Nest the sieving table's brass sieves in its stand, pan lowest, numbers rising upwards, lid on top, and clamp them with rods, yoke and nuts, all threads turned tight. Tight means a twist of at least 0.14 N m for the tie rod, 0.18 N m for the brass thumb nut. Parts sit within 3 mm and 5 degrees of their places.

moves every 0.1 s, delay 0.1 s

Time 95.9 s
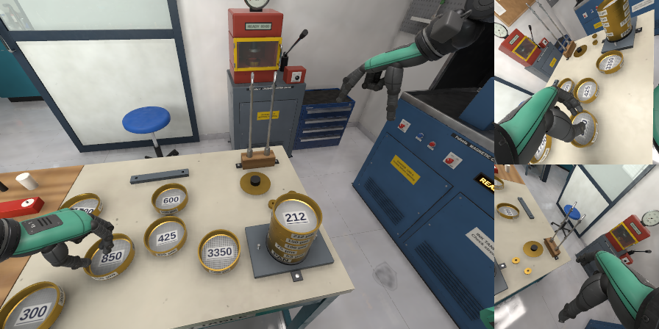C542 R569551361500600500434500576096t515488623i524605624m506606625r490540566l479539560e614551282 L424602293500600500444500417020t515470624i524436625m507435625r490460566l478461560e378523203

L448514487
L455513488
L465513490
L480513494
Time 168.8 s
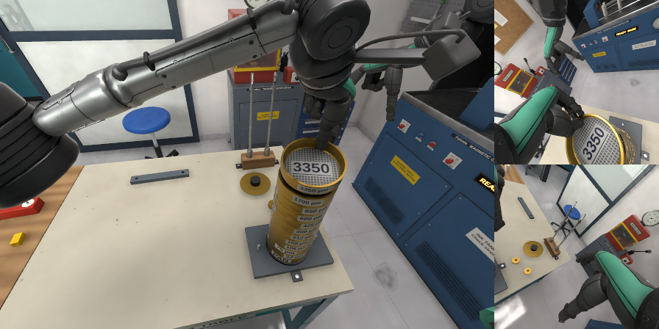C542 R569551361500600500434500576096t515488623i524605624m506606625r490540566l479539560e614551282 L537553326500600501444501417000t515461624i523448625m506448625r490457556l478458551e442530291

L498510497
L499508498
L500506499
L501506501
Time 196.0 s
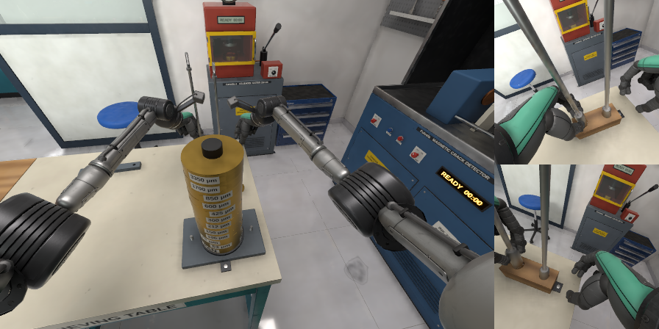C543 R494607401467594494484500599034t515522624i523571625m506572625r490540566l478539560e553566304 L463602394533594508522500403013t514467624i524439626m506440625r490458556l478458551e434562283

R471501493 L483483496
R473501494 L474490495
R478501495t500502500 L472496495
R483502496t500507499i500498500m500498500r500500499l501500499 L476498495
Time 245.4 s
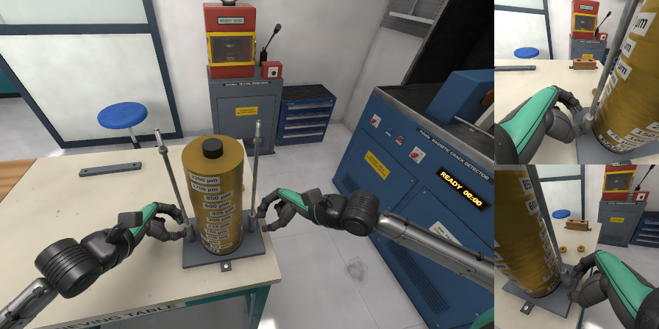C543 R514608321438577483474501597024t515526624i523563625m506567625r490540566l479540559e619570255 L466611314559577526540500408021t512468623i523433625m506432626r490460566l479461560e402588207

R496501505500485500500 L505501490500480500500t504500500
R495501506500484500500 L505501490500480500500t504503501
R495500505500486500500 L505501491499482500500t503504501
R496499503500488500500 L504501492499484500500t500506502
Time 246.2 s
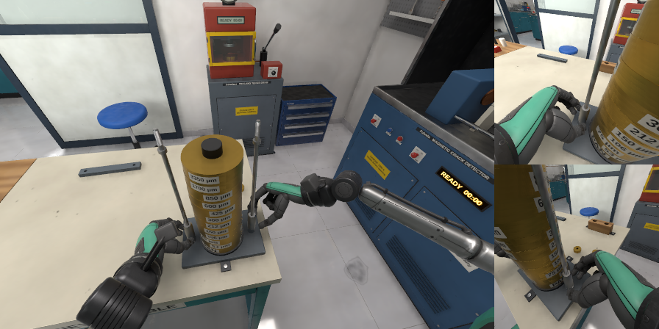C543 R509608322446577465446500584026t515526624i524567625m506567625r490540566l479540559e614573264 L469611310544576547573500432026t515473624i523432626m506432626r490460566l479461560e424600201

L501500500
hold
R500500500
R498500499 L501500501
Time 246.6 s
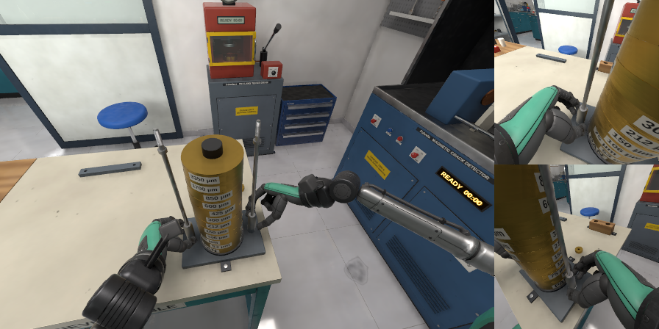C543 R509608322446577465446500584026t515526624i524567625m506567625r490540566l479540559e614573264 L470611311544577547573500432027t515474624i523432626m506432626r490460566l479461560e424600201

R496500498 L503500503
R497500498 L503499503i501501500
hold
Li500501500
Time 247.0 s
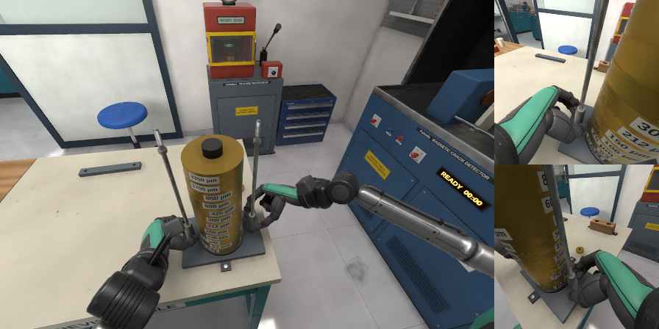C543 R508608321446577465446500584026t515526624i524567625m506567625r490540566l479540559e614574264 L471611312544577547573500432026t515474624i524433626m506432626r490460566l479461560e425601202

hold
Rt500502500 Li499502500m500502500
Rt500505500i500497500m500496500 Lt500496501i500506500m500506500
Rt500505500 Li500501500
Rt500505500i500496500m500496500 Lt500495500m500501499
Rt500504500i500496500m500496500 Lt500494499
Rt499502500i500501500m500496500 Lt500494499
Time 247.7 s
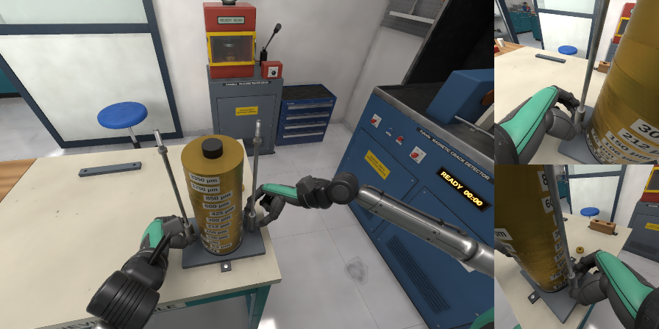C543 R508608321446577465446500584018t516531624i524564625m506563625r490540566l479540559e614574264 L470611312544577547573500432020t515470625i524434626m506435626r490460566l479461560e425601202

Rt499499500m500495500
Rt501511497i499494499m500496498r500500499 Lt499500500i500503500
Rt503524491i498487497m500490495r500500497l500500498 Lt501486495i499511497m500508497r500500498l500499499
Lt503472487i498517494m500515493r500500497l501500497
Rt503526489i498487495m499488494r500500497l501500497 Lt505465482i497520492m499518492r500500497l501499497
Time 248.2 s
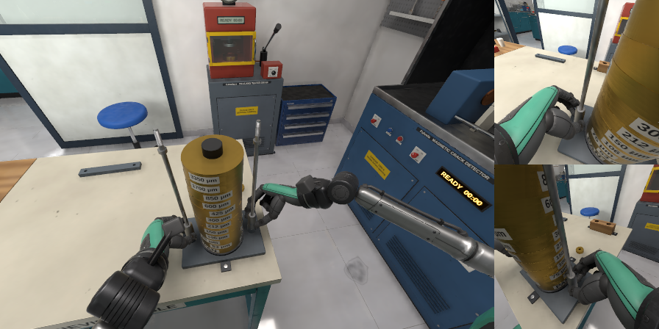C543 R508608321446577465446500584014t515533624i523563625m506561625r490540565l479540559e614574264 L470611312544577547573500432015t515465624i524435626m506435625r490460566l478461559e425601202

R500500499500502500500t503527488m499487493r500500497 L500499499500502500500r500500497
R500500498500505500500i498486495r500500497l501501498 L499499500500505500500m499518492r500500497l501499498e488495502
R500500498500508500500t504528488m499486493r500500497l500500498 L499499500500509500500i497520493r500500497l500500498e480492503
R500500498500511500500i498485495r500500497l500500498 L498499500500512500500t505467483i497519493m500517492r500500497l500500498
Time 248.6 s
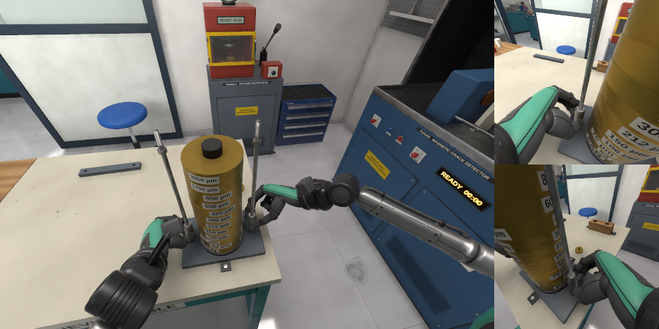C543 R508609321445577467449500586013t515534624i523563625m506561625r490540561l479540555e614573263 L470611312545577545571500429013t515463623i524436625m505436625r490460562l479460556e423600203

R500500497500514500500t505529487m499484492l500500498 L498499501500514500500t504474489i497515495m500513495r500500497l500500498
R499500497500516500500t507532485i498482493m500483491r500501497l500501498 L499499501500516500500t503474488l500499498
R499500496500516500500t508534483i497481492m500481490l500501498e499508487 L499499501500517499500t503470485i496517494m500515494r500499498l500499498
R498500496500516500500e496512485 L499499501500517499500t502472487i497515495m501513495r500499498l500499498
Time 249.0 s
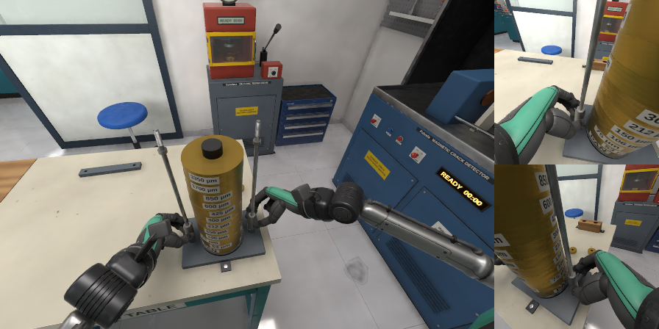C543 R508609321439577478466500594012t512536623i524563625m506562625r490540558l479540553e615574259 L470612312553577536555500417013t517464624i524436625m505437624r490460559l479460553e412595205

R497499497500513500500t509532484i496480492m498480489r499501499l500501499 L499498501500514499500t502469485i498517494m501514494
R497499498500509500500m497479488 L499498500500509500500t502466482i498519493m500516493r500499499l500499499
R498500498500507501500 L500498500501507500500m500516493
R498500498501506501500t512531485r500502499 L500498500501506499500r499498499
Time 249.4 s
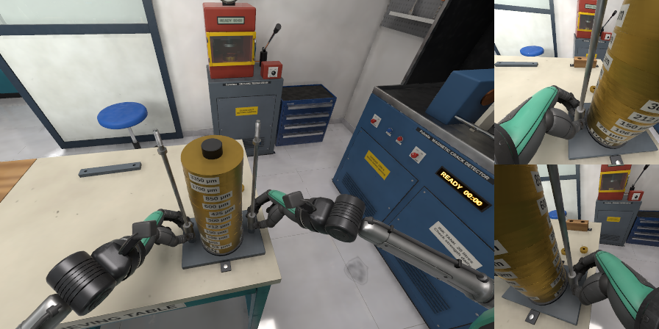C543 R508609321437577490485501599011t511537622i525563625m508562626r490542556l478542551e614578253 L470612312559577525539500408013t517464624i524437625m505437624r490459557l478459551e403589208

R497500498501505500500 L500498500500506499500
R497500498500505500500 L500497500500506499500
R500500500500499500500t513531484i495479491 L500500499500499500500
L500500499
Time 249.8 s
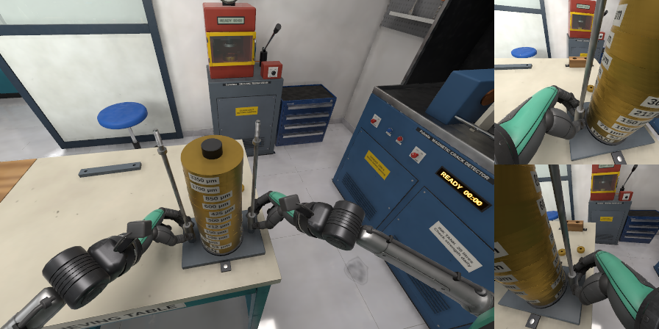C543 R509609321436577495493500600011t511537622i525563626m508563626r490543556l478542551e612580251 L470612312561577520531500405013t518464624i524437625m506437624r490457556l478458551e400587209

hold
Rt514531484m497478487
Lt500465482
R499500499500502500500 L499499500500501499500
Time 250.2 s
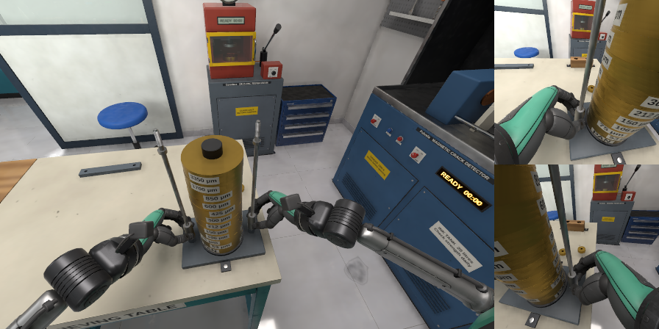C543 R509609321437577493490500599011t512537623i524563626m508563626r490543556l478542551e613580252 L470612312560577522534501406012t518464624i525437625m506437624r490457556l478458551e401588209

R497500498500506501500 L498498500500506499500
R496500498500510501500t515531484 L498497501500510499500
R496500497500512501500 L498496501500513499500
R496500497500511501500 L498496501500512499500
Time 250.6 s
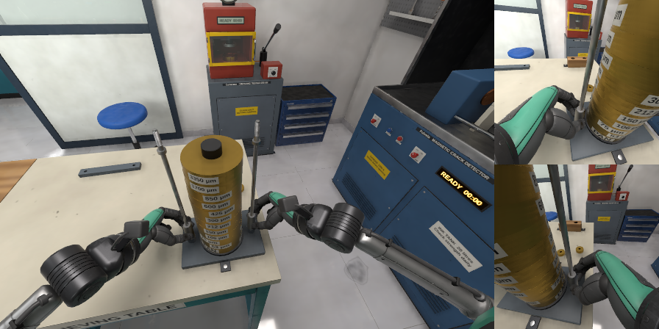C543 R508609321436577498497500600011t512537623i524563626m508563626r490543556l478542551e610583249 L469612312562577518527500404013t517464624i525437625m506437624r490457556l478458551e397585210

R496500498500507501500 L498496501500508499500
Rt517531484m497477487
hold
hold
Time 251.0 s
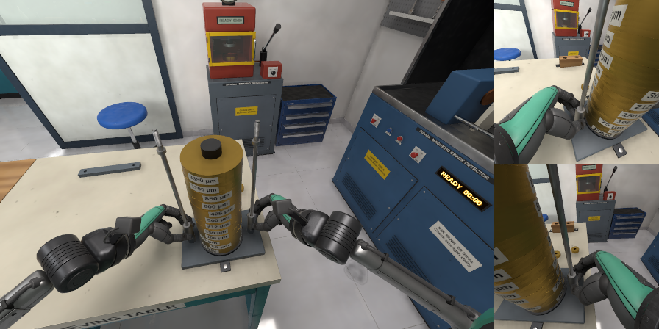C543 R508609320436577504507500600011t512537623i524563626m508563626r490543556l478542551e607587245 L469612312563577510517499401013t518465624i524437625m506437624r490457556l478458551e393581213

Rt513523490i497484494m498483491 L498497499t499474488i498512496m500511496
R497500499t504507498i499495499m499495498 L497497499t499492498i499504499m500503499
Rt500499500i500501500m500501500 Lt500501500i500499500m500499500
R498500499t500499500i500501500m500502500 L496497499t500501500i500499500m500498500
R501499499t501498500i500502500m500502500 L493498498t500501500i500499500m500498500
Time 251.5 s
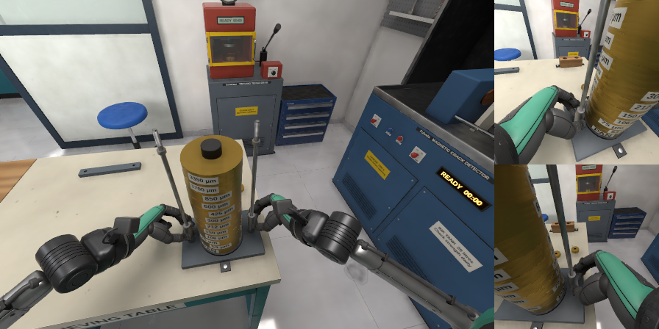C543 R508609321436576504507500600013t511536623i524565626m508563626r490543556l478542551e607587245 L469611312564576510516500401015t517467625i524436626m506437624r490457556l478458551e393580213

R506498499t501498500i500502500m500502500 L489498498t500501500i500499500m500497500
R515497500t502493500i499505499m500505499r500499502l500499501 L483495497t500507499i500496499m500494500r500501502l500501501
R520497500t502493501m499503499r500498504l501498503 L479490497500501501500t499505500i499498500m500497501r500500503l501502503
R518497500t502494502i500501500r500497505l501498505 L484480499501503503500t498509500i499493500m500493501r500501503l501503504
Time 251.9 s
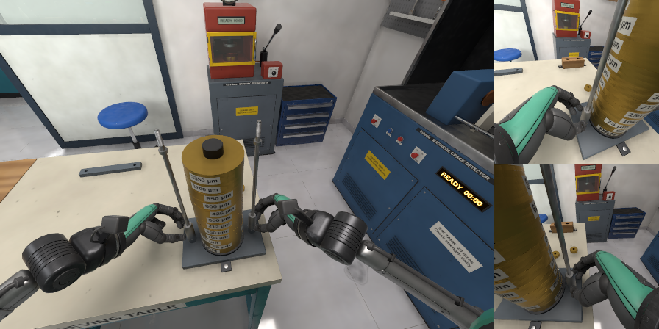C543 R512608320435576505508500600021t512532623i524568626m508567626r490543556l478542551e611584244 L465610312564576510516500401021t517469624i525433625m506433624r490458556l478458551e390576212

R512497500i500498500r500499506l500500504 L492470503502506506500t498512500i500489500m500489500r500502506l501501505
Rr500500504l500500502 L498459506502509508500t499511500i500491500m500490500r500501505
Rt501499500r500501503l500500502 L501451508502510509500i500496500m500496500l500500502
Rr500500502 L501447508502510510500t500503500r500500502l500500502
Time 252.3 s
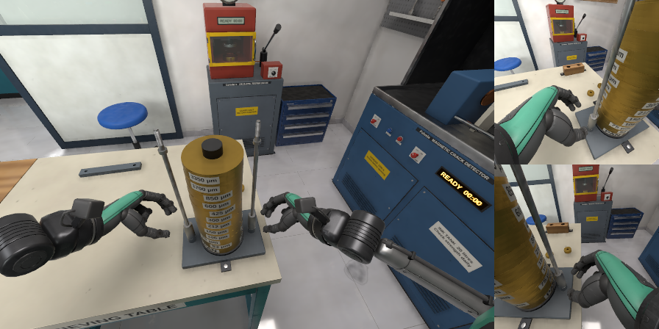C543 R517607321435576505508500600028t514526625i524569625m507569625r490541563l478540556e615579243 L460598313559581507508503400045t515482624i524422625m506422625r490460563l479460557e384567215

Rr500500502l500500502 L502446507502510510500r500500502
R501500500 L502446507502511510500r500500502l500500502
Rr500499501 L502446508502511510500
Rl501500501 L502446509503511510500l501500501
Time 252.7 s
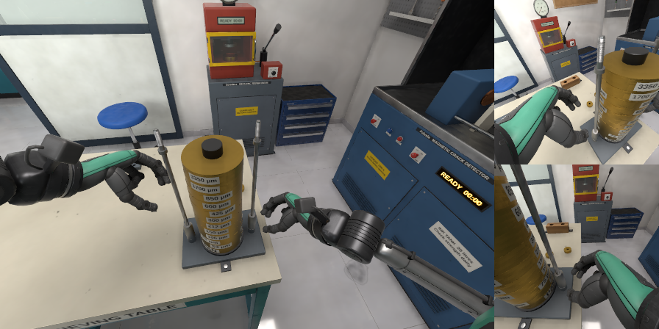C543 R517607321435576505508500600028t515525624i524568625m507569625r490541565l478540558e615579243 L460576316547588501493506400048t515485624i524422626m506421625r490459565l478461559e384564229

L502446508503511509500
Rl500499501 L502446507502510509500
L503447507503510510500
L507452506503511511500
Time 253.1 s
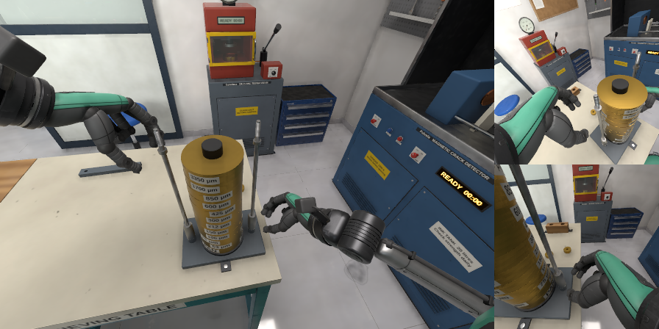C543 R517607321436576505508500600028t515525624i524568625m507569625r490540566l479540559e615579243 L460553319534594498476506403048t515485624i524422626m506421625r490459566l479461560e387559248

L514458504503512512500
Rl501500500 L528466500503512511500
L541474497503511510500
L549485494503511510500
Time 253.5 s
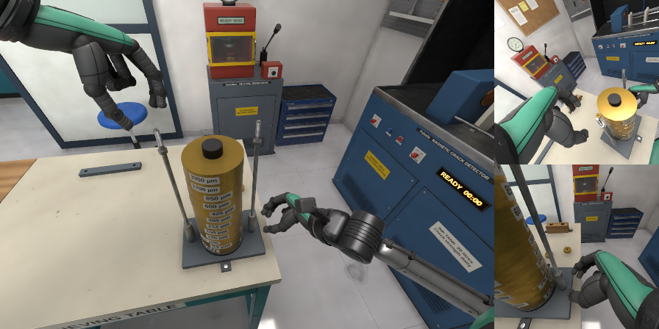C543 R517607321436576505508500600028t515525624i524568625m507569625r490540566l479539560e615579243 L468534321515599498457504410048t515485624i524422626m506421625r490459566l479461560e399544270

L550494492502510510500
L542501492502508508500
L531505494502506505500
L517508496501503502500
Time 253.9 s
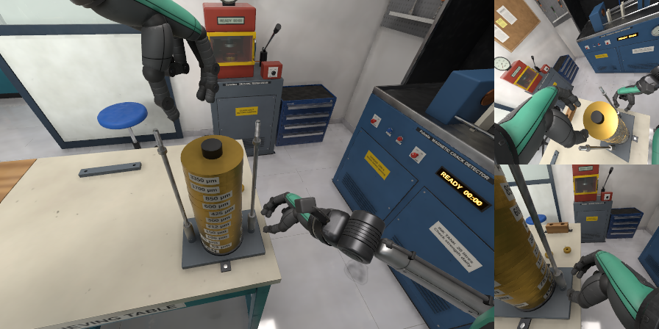C543 R517607321435576505508500600028t515525624i524568625m507569625r490540566l479539560e615579243 L486532318501600499445500416048t515485624i524422626m506421625r490459566l479461560e410538280

L506508498
L500506500
hold
hold
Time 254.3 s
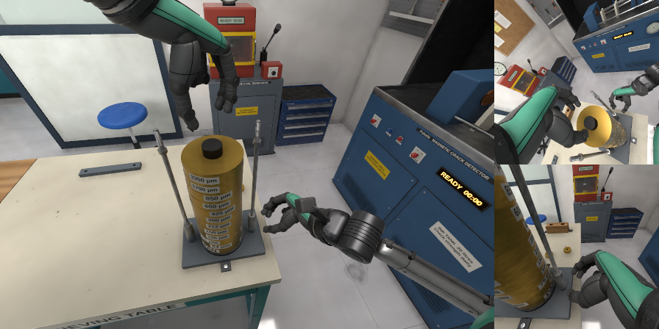C543 R517607321436576505508500600028t515525624i524568625m507569625r490540566l479539560e615579243 L489535317500600500444500417048t515485624i524422626m506421625r490459566l479461560e411539280

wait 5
L499499500
hold
hold
hold
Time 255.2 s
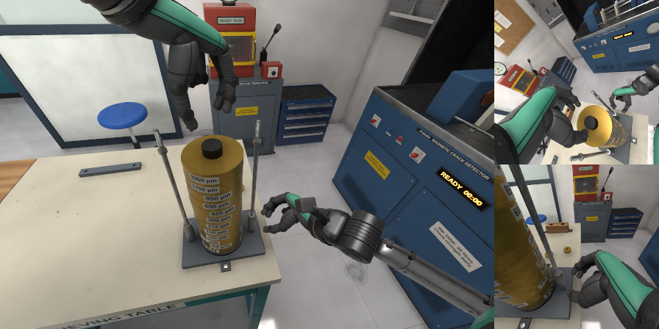C543 R517607321436576505508500600028t515525624i524568625m507569625r490540566l479539560e615579243 L489535318501600500444500417048t515485624i524422626m506421625r490459566l479461560e411539280

L500504500
L500510501
L500518502
L500524502
L499526502
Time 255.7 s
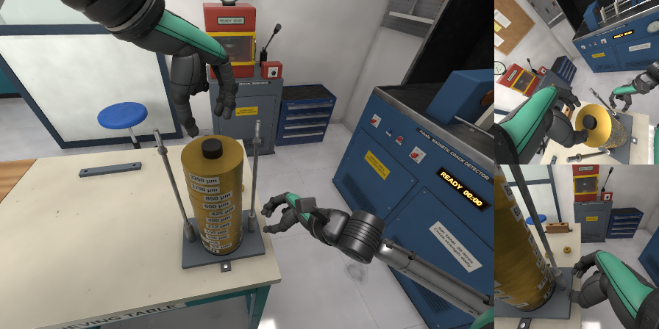C543 R517607321436576505508500600028t515525624i524568625m507569625r490540566l479539560e615579243 L489541318501600500444500417048t515485624i524422626m506421625r490459566l479461560e409544278

L499523501t500498500i500502500m500502500
L500517500t500495500i500503500
L500512500t500498500i500501500
L500506500
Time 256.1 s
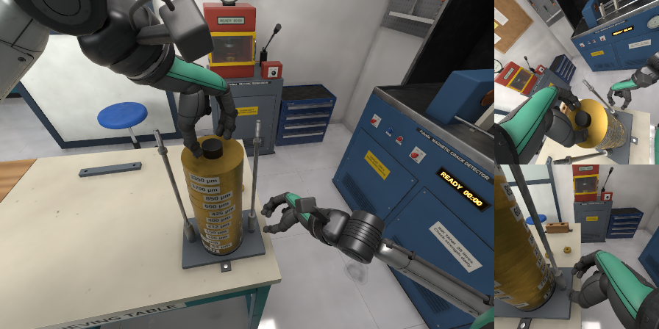C543 R517607321436576505508500600028t515525624i524568625m507569625r490540566l479539560e615579243 L489549318501600500444500417043t515482624i524424626m506423625r490459566l479461560e407548276

hold
hold
Lt500498500i500503500m500502500
Lt500496500i500506500m500505500
Lt500496500
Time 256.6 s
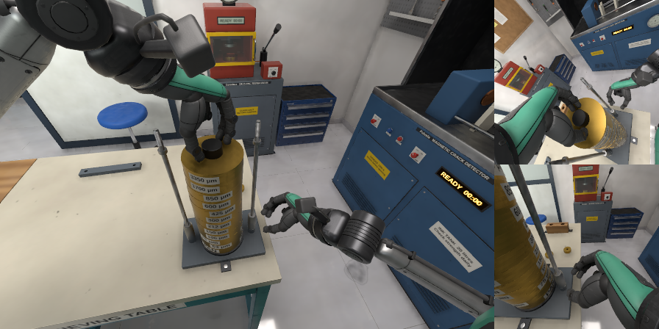C543 R517607321436576505508500600028t515525624i524568625m507569625r490540566l479539560e615579243 L489551319501600500444500417041t515481624i524425626m506425625r490459566l479461560e407549276

Lt500496500i500506500m500505500
Lt500496500i500506500m500504500
Lt500501500i500506500m500504500
Li500503500m500504500
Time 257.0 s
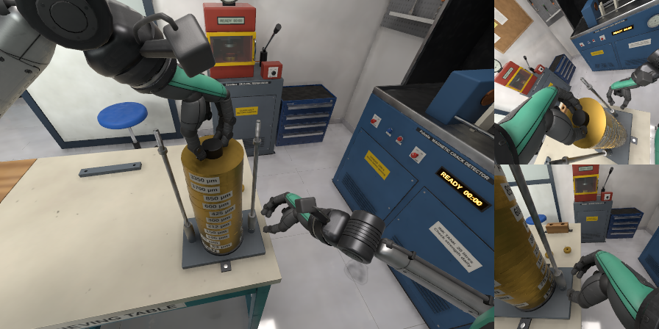C543 R517607321436576505508500600028t515525624i524568625m507569625r490540566l479539560e615579243 L489550319501600500444500417031t515478625i524432626m506431625r490459566l479461560e407549276

Li500500499m500504501
Lm500504500
Lm500505500
Lm500506500
Lt500495499m500502499
Lt500489499i499503500m500503498r500500498l500500498
